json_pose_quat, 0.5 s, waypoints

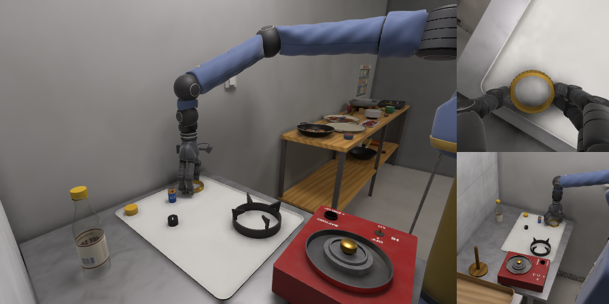R 699 -709 24, 0 1 -100, 67 74 1, 84, tips 0 -56 176, 15 51 178, -15 52 177. Base. Camera 1019 71 446, -50 -80 -33, -85 53 -1
{"arm": {"position": [0.699, -0.709, 0.024], "rotation": [0.002, -0.358, -0.934, -0.006], "gripper": 0.084, "thumb": [0.000, -0.056, 0.176], "index": [0.015, 0.051, 0.178], "middle": [-0.015, 0.052, 0.177]}, "base": [0.000, 0.000, 0.000]}

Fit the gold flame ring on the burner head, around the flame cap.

{"arm": {"position": [0.698, -0.707, 0.033], "rotation": [0.004, -0.358, -0.934, -0.003], "gripper": 0.066, "thumb": [0.000, -0.037, 0.174], "index": [0.015, 0.036, 0.177], "middle": [-0.015, 0.037, 0.177]}}
